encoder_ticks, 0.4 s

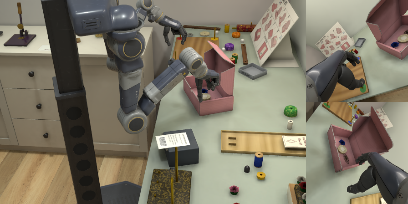R joints -11 4 4 120 17 -88 -33, 411 -106 128, 9 -6 -99, 74 67 3, 81, tips 15 -1 125, 24 95 125, 6 95 126, -10 40 66, -22 39 59. L joints 33 14 5 116 35 -99 -40, 425 317 173, 13 -4 -99, -94 30 -14, 50, tips 15 -14 124, 24 -79 125, 6 -79 126, -10 -40 66, -22 -39 60. Torso joints 650. Base. Camera -138 -1388 978, 21 82 -54, 96 -27 -4
1923,2090,2095,3414,2238,1047,1676,81,15,-1,125,24,95,125,6,95,126,-10,40,66,-22,39,59,2421,2207,2105,3370,2447,921,1589,50,15,-14,124,24,-79,125,6,-79,126,-10,-40,66,-22,-39,60,650,0,0,2048

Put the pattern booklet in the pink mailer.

2059,2185,2194,3311,2355,972,1392,81,15,0,125,24,95,125,6,95,126,-10,40,66,-21,39,59,2421,2207,2105,3370,2446,921,1589,50,15,-14,124,24,-79,125,6,-79,126,-10,-40,66,-22,-39,59,650,0,0,2048
